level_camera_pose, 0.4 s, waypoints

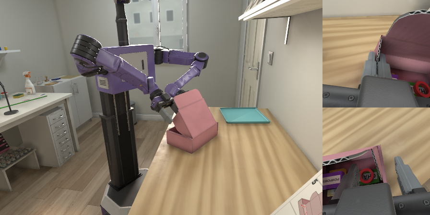R 47 341 829, 57 61 -55, -69 1 -72, 66. L 191 350 970, 70 31 -64, -67 -1 -74, 6. Base. Camera 1305, -2 33 94, 100 5 0
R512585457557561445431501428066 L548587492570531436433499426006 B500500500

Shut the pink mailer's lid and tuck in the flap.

R508579461558565451436498423066 L548588492570531436433499426000
